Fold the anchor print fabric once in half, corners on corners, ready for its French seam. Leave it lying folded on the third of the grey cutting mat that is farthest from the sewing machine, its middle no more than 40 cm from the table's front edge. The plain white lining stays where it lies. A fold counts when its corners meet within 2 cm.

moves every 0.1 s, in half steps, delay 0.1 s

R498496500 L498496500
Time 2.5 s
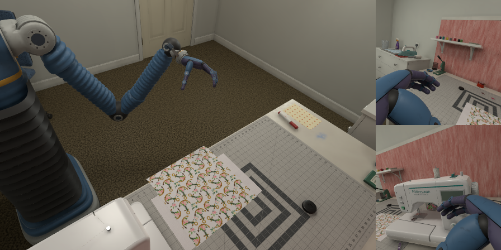C545 R387651305572554544562479425116t515473639i523611642m506611642r489611637e263722335 L522644457516552416402520494116t515527639i523389642m506389642r489389637e417720492

R510500511496502503500t500503501i500496500m500496500r500496500 L497502496501502496500t500497501i500504500m500504500r500504500
R527506528489506508500t500506502i500493500m500493500r500493500 L497510492503506491500t500494502i500507500m500507500r500507500
R548512549482508513500t500509502i500490500m500490500r500490500 L498522486504508487500t500491502i500510500m500510500r500510500
R565518565476510518500t500510501i500490500m500489500r500490500 L499530480505510483500t500490501i500510500m500511500r500510500
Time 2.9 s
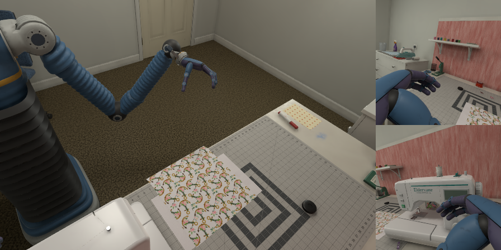C545 R393653310570561537561477424110t515479641i523604642m506604642r489604637e267721335 L523647455516553416403525497110t515521641i523396642m506396642r490396637e415721492

R576520573473510518500t500509503i500489500m500489500r500489500e552486484 L496534476505512481500t500491503i500511500m500511500r500511500
R576522573473510518500t500509501i500489500m500489500r500489500e546480473 L496534476505514479500t500491501i500511500m500511500r500511500
R574524571474508516500t500511501i500489500m500489500r500489500e553478476 L496534476505514479500t500489500i500511500m500511500r500511500
R574524573474506514500t500512500i500490500m500489500r500489500e555470465 L498534476507512479500t500488500i500511500m500511500r500511500
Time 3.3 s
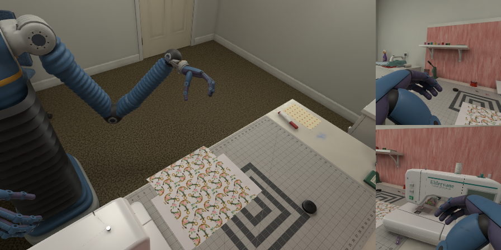C545 R409660324563575519559471425082t515492643i523589642m506590642r490590637e278718331 L523655450516554417408539508082t515508643i523410642m506410642r490410637e408724490

R575524575474504514500t500505499i500490500m500489500r500489500e554456445 L498536476507512479500t500496499i500511500m500511500r500511500
R574526573474502514500t500504500i500489500m500490500r500489500e558450444 L498534474507512479500t500496500i500511500m500510500r500511500
R574530571476502512500i500489500m500490500r500489500e565446449 L496534474507512479500t500496498i500511500m500511500r500511500
R574530571475500510500t500507499i500489500m500489500r500490500e571460477 L496538474505512479500t500493499i500510500m500511500r500510500
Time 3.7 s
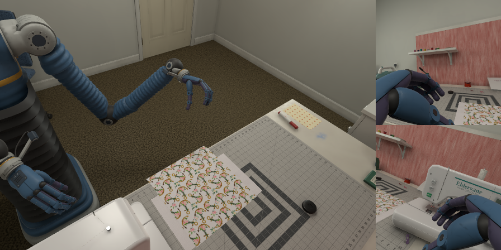C545 R426667338555584502560463429063t515498643i523576642m506576642r490576637e291708320 L523664444517556419416552518063t515502643i523425642m506424642r490424637e403727489

R572532572477498510500t500506501i500495500m500495500r500495500e576480508 L498540474507512479500t500494501i500505500m500505500r500505500
R572532574477496508500t500508501i500495500m500495500r500495500e575490529 L498538474507512479500t500493501i500505500m500505500r500505500
R572532572477496506500t500509501i500497500m500497500e570492532 L498538474506512477500t500491501
R570534570476494502500t500511501e564492533 L496538472506512477500t500489501
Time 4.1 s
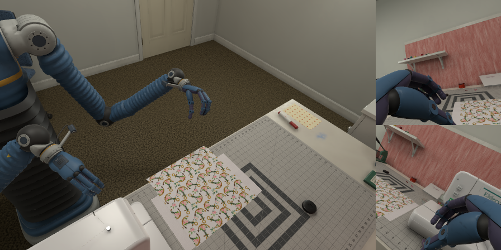C545 R441674353550586488564455438046t515507644i523568642m506568642r490569637e306705324 L523673439519557420428563528047t515494644i523432642m506432642r490431637e398728488

R570538570476494500500t500503501i500497500e558492531 L497540470508512476500t500496501i500503500m500502500
R570540570477492497500t500515502i499491498m500495499e554494532 L497542470508512476500t500485502i499509498m500505499
R567540568477490495500t500501500i500501500m500499500e547494531 L497542468508510474500t500498500i500499500m501500500
R565546567477488494500t500502499i500503500m500501500e539496530 L495546468510510474500t500499500i500499500m500499500
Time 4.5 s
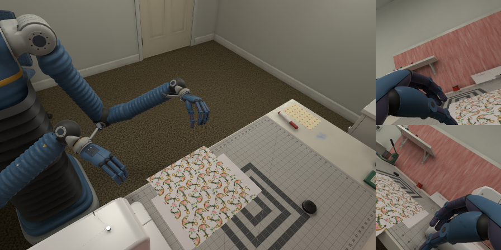C545 R457683367551583476567444450029t515519646i522562641m506564642r490568637e318703330 L523683433522558422443573537029t515481646i522438641m506436642r490432637e394730486

R565548565478486489500e536490521 L495546466510512474500t500503499i501495501
R565550565477486483500e545464489 L497548466510512472500
R560554559477484479500e555436461 L497550466512510472500
R555554552478484477500e548444472 L496550464512510474500
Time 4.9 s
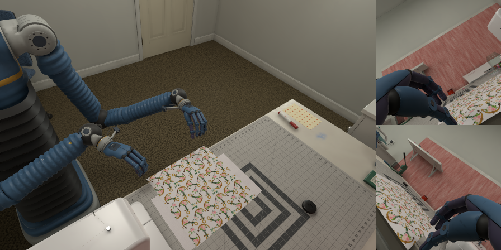C545 R472694380562572467564430468036t515516644i523567642m506567642r490568637e327696329 L523694426528559424461579547036t515484645i523433642m506434642r490432637e391731484

R545550542484484476500e529476502 L495542470510508476500e492500503
R534540533489486479500e515500516 L495534479509506480500e497496531
R517522520492490487500 L496518486506504489500e502496536
R505508509 L497506494501502496500e503496520
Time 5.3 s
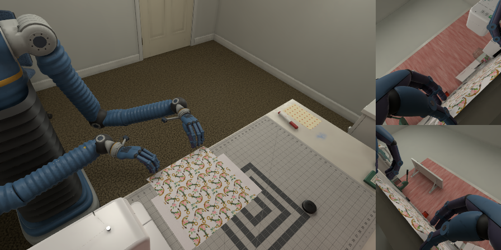C545 R480702387574559467556419482036t515516644i523567642m506567642r490568637e331693330 L523702421533560427475580554036t515484645i523433642m506434642r490432637e390731488

L498498498
R498496498502500498500
hold
R498496500500500500500
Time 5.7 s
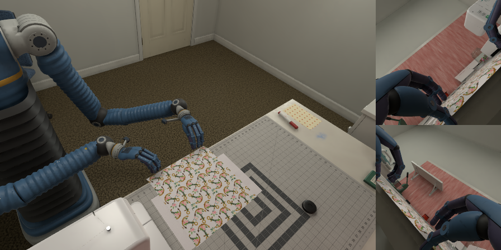C545 R480703387574558467555419482036t515516644i523567642m506567642r490568637e331693330 L523703420533560427475580554036t515484645i523433642m506434642r490432637e390731489

R498494500
hold
hold
hold
R496492499 L496492501
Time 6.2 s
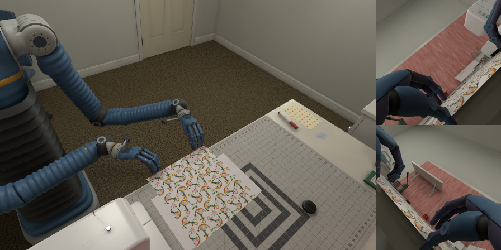C545 R480703387574558467556419482036t515516644i523567642m506567642r490568637e331693330 L523703420533560427475580554036t515484645i523433642m506434642r490432637e390731489

L496490501
L496492501
hold
hold
R505504491t500501500m500499500r500499500 L507506491i500501500r500501500
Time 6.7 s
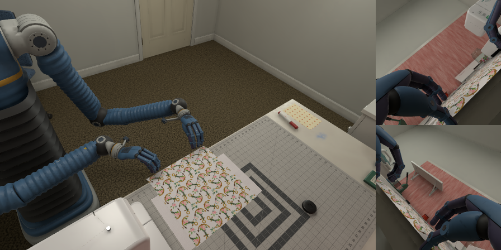C545 R480702387574558467556419482036t515516644i523567642m506567642r490568637e331693330 L522702420533560427475580554036t515484645i523433642m506434642r490432637e390731489

R514512484t500504500i500497500m500496500r500496500 L513514482t500496500i500504500m500504500r500504500
R515510481t500505500i500496500m500495500r500495500 L515510479i500505500m500505500r500505500
R512500484t499505500i500496500m500495500r500495500 L512502484t500495500i500505500m500505500r500505500
R504492489t499505500i500496500m500495500r500495500 L507492491t500495500i500505500m500505500r500505500
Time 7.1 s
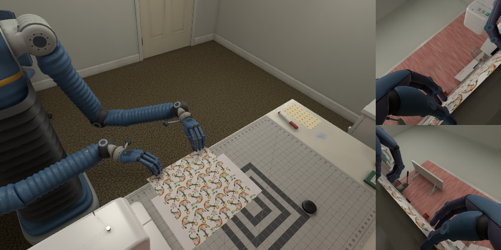C545 R483705383574558467556419482028t515520644i523564642m506563642r490564637e331693330 L525705417533560427475580554028t515481645i523438642m506438642r490436637e392730487

R501490496t500505500i500496500m500495500r500495500 L501488496i500505500m500505500r500505500
R498490500t500505500i500496500m500495500r500495500 L498488498t500496500i500505500m500505500r500505500
R498490500t500505500i500496500m500495500r500495500 L498490500t500496500i500505500m500505500r500505500
R498492500t500504500i500496500m500495500r500495500e508494501 L498492500t500496500i500505500m500505500r500505500
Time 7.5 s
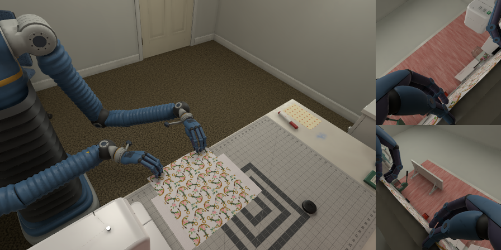C545 R484704382574558467556419482018t515525644i523560642m506558642r490558637e331693330 L526704416533560427475580554019t515477645i523443642m506443642r490442637e393730487

R498494500t500504499i500496500m500495500r500495500 L498492500t499496500i500505500m500505500r500505500
Rt500504499i500496500m500495500r500495500 Lt499496499i500505500m500505500r500505500
Rt500504499i500496500m500495500r500495500 Lt500496499i500505500m500505500r500505500
Rt500505499i500495500m500495500r500495500 Lt500496499i500506500m500505500r500505500
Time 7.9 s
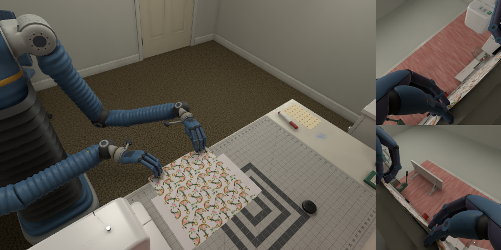C545 R484703382574558467556419482007t515531644i523555642m506552642r490552638e332692329 L526703416533560427475580554008t515472644i524449642m506449642r490448638e393730487

R498492500t500505499i500495500m500495500r500495500 L498494500t500495500i499506500m500505500r500505500
R500482498t500505499i500495500m500494500r500495500 L500482498t500495500i499506500m500505500r500505500
R503468493t500505499i500495500m500494499r500495500 L503468493t500495499i499506499m500505499r500505500
R508456487t499500500i500494500m500494499r500496500e515482492 L508454487r500504500
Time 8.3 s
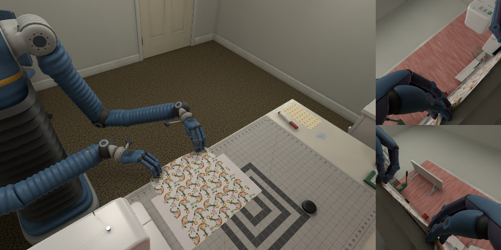C545 R484701382574558467556419482000t515536643i523550643m506547644r490545638e332691328 L526701416533559427475580554000t515468644i523455644m506455643r490455638e394730487

R511450482t499500500i500493499m500497498e518476487 L511450482t500496500i499504498m500502499
R511456482i499492499m500498498e515478490 L511458482t500492500i498506497m500503498
R508468487t500506500i499497498m500497498e512486496 L508468487t501488499i497508496m500504498
R503482493t500511499i498496497m500495498e506492501 L503480493
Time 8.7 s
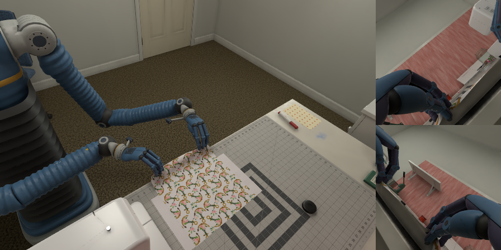C545 R487693379574558467556419482000t515533644i524546644m506545643r490542638e335687326 L529693412533560427475580554000t515467644i524456643m506456643r490458638e400728486

Rt500514499i498495496e505498503
Rm499494497 Li498508496
hold
Rm499494497
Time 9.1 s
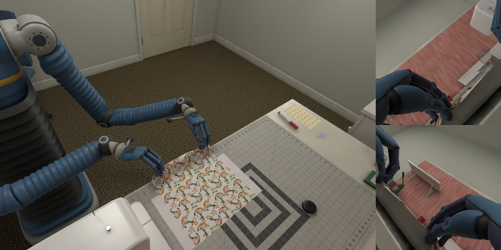C545 R487692378574558467556419482000t515535644i524547643m506545644r490542638e335686326 L529692412533560427475580554000t515467644i524456643m506456643r490458638e400728486

Ri498493497
R500488500 L500488500
R508468497500496500500 L508468499502502500500
R515442496500494500500e522466484 L517442495
R521420495500490502500e539424462 L524420496502502500500e563474500
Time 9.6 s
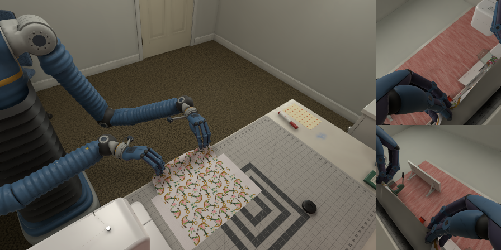C545 R489688378575558468556419483000t515536644i524547643m506545644r490542638e337683324 L531688411532560427476580555000t515467644i524456643m506456643r490458638e405726486

R526406498501490504500e546404456 L526406498502502502500e571468501
R528400498501490504500e543410467 L529398502502502502500e576462506
R525402504503490504500e544400471 L527400504502502500500e576460508
R523400506500490502500e544394473 L526400508502502500500e572458507
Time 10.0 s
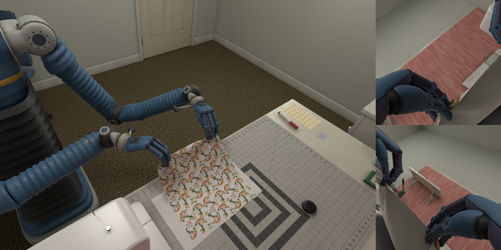C545 R495670378575560474559420486000t515536644i524547643m506545644r490542638e345663315 L537670411530562427475579557000t515467644i524456643m506455643r490458638e420719488

R524398508500492502500e540410486 L524398512
R524402512500494502500e538418496 L525400514502500500500
R523402517500496500500e542398497 L525402516
R523400521e541402506 L526400522
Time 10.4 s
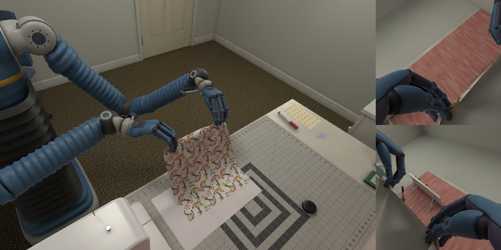C545 R501650380576561478561421489000t515536644i524547643m506545644r490542638e353642312 L543650413530563428476578558000t515467644i524456643m506455643r490458638e435709490

R522406523500498500500e539418514 L524406525500498500500
R520414527e539410518 L522414525
R520422523500502498500e536416523 L520422525
R518436524e533446529 L516434526500498500500
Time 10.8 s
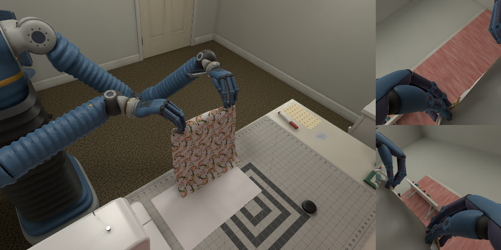C545 R506633385576561479561421490000t515536644i524547643m506545644r490542638e359628314 L548633418530563429475577558000t515467644i524456643m506455643r490458638e444701492

R514450524500504498500e530474534 L514448522500496500500
R511462519e525486531 L511462519
R506470513500502498500e520486525 L508468513500498498500
R501482506500502498500e510496515
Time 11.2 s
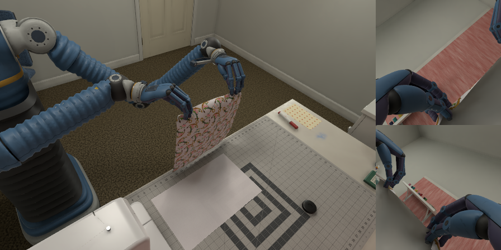C545 R510622389576560477559420489000t515536644i524547643m506545644r490542638e365618319 L552622423531563429474577558000t515467644i524456643m506455643r490458638e451693494

L498492502
hold
hold
hold
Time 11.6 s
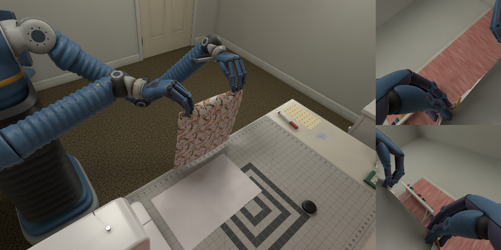C545 R510621390576560476559420488000t515536644i524547643m506545644r490542638e365618320 L553621423532563429474578558000t515467644i524456643m506455643r490458638e451693494

hold
R494498501
hold
hold
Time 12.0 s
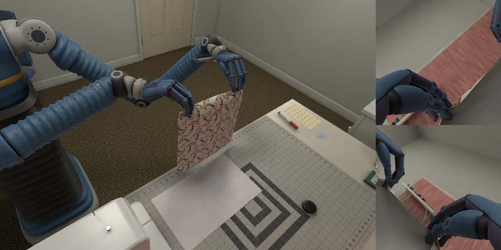C545 R510621390576560476559420488000t515536644i524547643m506545644r490542638e365618319 L553621423532563429474578558000t515467644i524456643m506455643r490458638e451693494

hold
hold
hold
hold
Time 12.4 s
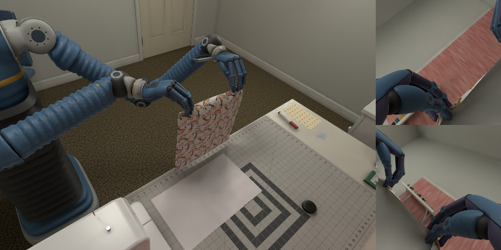C545 R510621390576560476559420488000t515536644i524547643m506545644r490542638e365618319 L553621423532563429474578558000t515467644i524456643m506455643r490458638e451693494

hold
hold
hold
hold
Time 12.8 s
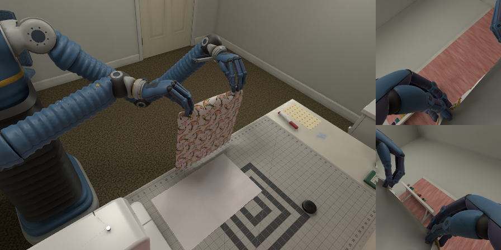C545 R510621390576560476559420488000t515536644i524547643m506545644r490542638e365618319 L553621423532563429474578558000t515467644i524456643m506455643r490458638e451693494

hold
R506506489 L506510489
R518520473 L518526473
R530536459500500502500e503520508 L530542459
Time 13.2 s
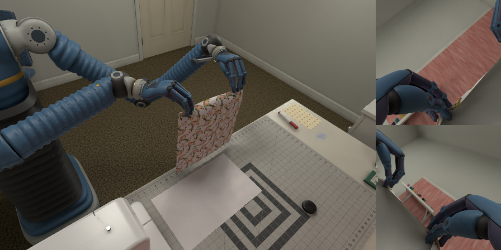C545 R511623388576560476559420488000t515536644i524547643m506545644r490542638e365620319 L554623421532563429474578558000t515467644i524456643m506455643r490458638e451694493

R535546450500500502500e503518508 L537548450
R542556443500502502500e504528514 L542556443
R545562438e507538519 L545560440
R547566438500502502500e507536521 L547566438500500500500
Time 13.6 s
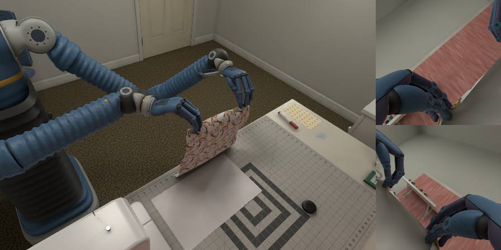C545 R520634377575561475560421487000t515536644i524547643m506545644r490542638e365625320 L562635410531563429474577558000t515467644i524456643m506455643r490458638e451695485

R547568436502502502500e510536525 L547568438
R543572441502502502500e513538530 L545570440
R538578445500502500500e513542534 L540574445
R530586457500504500500e512548539 L530584459502500500500
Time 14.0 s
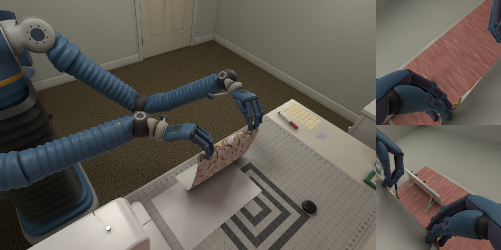C545 R530650365574563475561422486000t515536644i524547643m506545644r490542638e366632324 L573651397531563429474577558000t515467644i524456643m506455643r490458638e452696476

R518592473e510554541 L516590475
R493592505500504502500e504560536 L495588505
R469586533e496562527 L471580535
R452572558500504500500e491560522 L452568556502498500500
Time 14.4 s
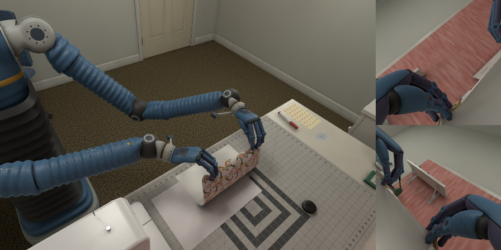C545 R532670361572564473562423484000t515536644i524547643m506545644r490542638e365643329 L575670395531564429474577558000t515467644i524456643m506455643r490458638e445702475

R445562565500504500500e491556520 L446558567
R444560569500504502500e486574528 L444556569
R446562567500504502500e482588537 L445560565
R456562555502504502500e486574539 L456560553
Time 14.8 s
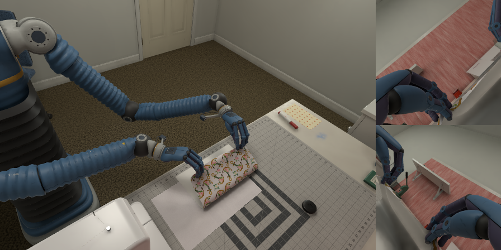C545 R522684375571564472562423482000t515536644i524547643m506545644r490542638e361658332 L564684408531564430474577559000t515467644i524456643m506455643r490458638e431712484

R466556540500504500500e491550534 L468556539500498502500
R479548523500504500500e496532529 L480544525
R486536514e500524524 L486534514
R493518505e502512516 L493518507
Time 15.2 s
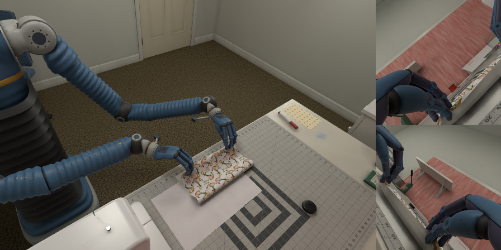C545 R516696383570564470562424480000t515536644i524547643m506545644r490542638e359666337 L558696416532565430472576558000t515467644i524456643m506455643r490458638e424717487

hold
hold
hold
hold
hold
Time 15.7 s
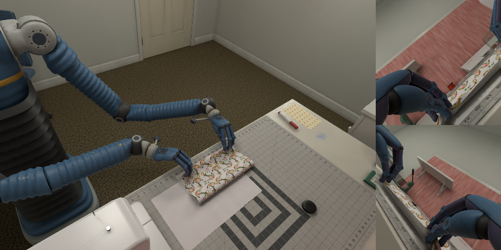C545 R515698383570565470562424480000t515536644i524547643m506545644r490542638e359667337 L558698416531565431472576559000t515467644i524456643m506455643r490458638e423717487

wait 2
R498494498
hold
R498496498
hold
R496494501t500510499i498495497m500496497r500502500 L498494500t500492500i498504498m500501499r500496501
R496490501t500500501i499503498m500505498r500510500 L498490500t500508501i500487500m500485500r499486501
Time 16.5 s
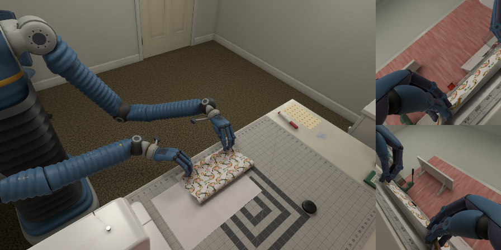C545 R516698383570565470562424480000t515536644i524547643m506545644r490542638e359667337 L558698416531565431472576559000t515467644i524456643m506455643r490458638e423717487

R496486499t500489501i500512500m500514499r500517501 L498488500t500526500i501475500m500474501r499465501
R495484497t499485501i500513500m500514499r500513500 L500486502t500533499i500471500m499471500r500464499
R491486497t500486500i500511501m500512500r500510500 L501488506i499477499m499482499
R488488498m500505500r500506499 L502490510t499517498i498485499m500487499
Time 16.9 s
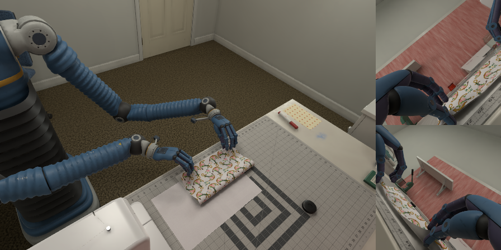C545 R515696382570565470562424480019t515525645i523559642m506559642r490557638e359666336 L558696416532565430473576558044t516487645i524429643m506428643r489422638e424716488

R480488503t500498500 L499494518t499515496
R474488512 L494492529t499515496
R462482526e493504493 L485488537506498499500t498515496i500499500
R448470543e493502491 L477480536516492498500t499513497
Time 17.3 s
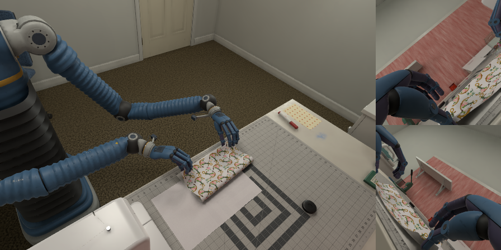C545 R511694384570565470562424480026t515521645i523562643m506562642r490562637e356667333 L558694421532565431472576559064t516497643i523418642m506419642r489418637e424716491

R436450544e492500485 L476474526523486494500t499509497
R431436537e489496479 L481468509529484493500t500501499
R435428522e490490475 L491466495533482493500t500495501
R443430509e490486473 L500468486535480492500t500495501
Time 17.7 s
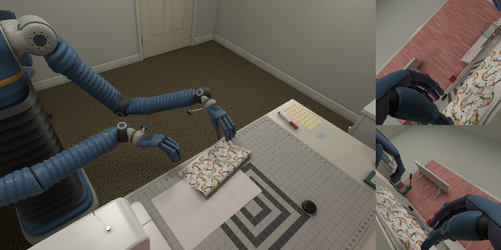C545 R498684392570564470561424480026t515521645i523562643m506562642r490562637e353666327 L555690425540575447468565569071t515504642i523418642m506419642r489417637e423715500

R456444501e493486479 L505478479536480494500t500496501
R469458499e496488486 L512482472534480495500e530484487
R484474500 L515488467533480493500e532486473
R492490501 L517494465533480493500e532488469
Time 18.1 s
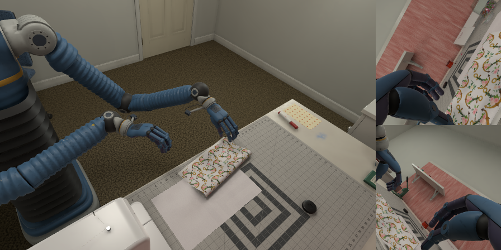C545 R490674393570564470562424480026t515521645i523562643m506562642r490562637e352664323 L557687423548582471461550577066t515500643i523418642m506419642r489417637e427712501

L519498465535480492500e533486464
L519504465535480492500e532488459
L519512465533482493500e527490455
L519518465533482493500
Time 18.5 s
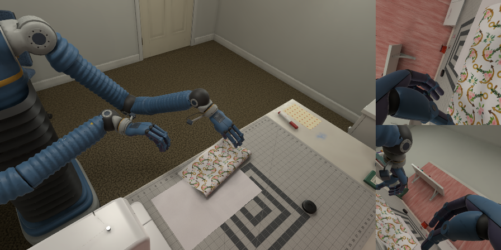C545 R490674393570565470562424480026t515521645i523562643m506562642r490562637e351664323 L563688416555583503450530581066t515500643i523418642m506419642r489417637e435709491

L519522467535480492500
L516528471535480492500
L515530477531482493500
L512534484527484494500
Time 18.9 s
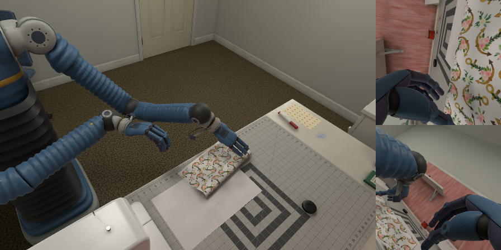C545 R490674393570565470562424480026t515521645i523562643m506562642r490562637e352664323 L567694411557576531440513579066t515500643i523418642m506419642r489417637e439707482

L508528489520488497500
L503522493
L501508496
L498502498
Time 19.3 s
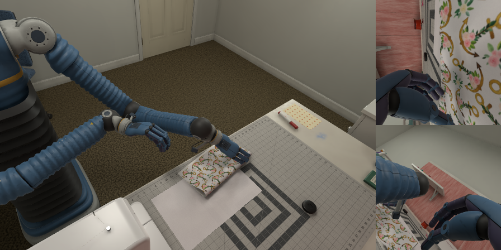C545 R490674393570565470562424480026t515521645i523562643m506562642r490562637e352664323 L569700410555571543434505575066t515500643i523418642m506419642r489417637e439707478

hold
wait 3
R498496502 L498496502
hold
hold
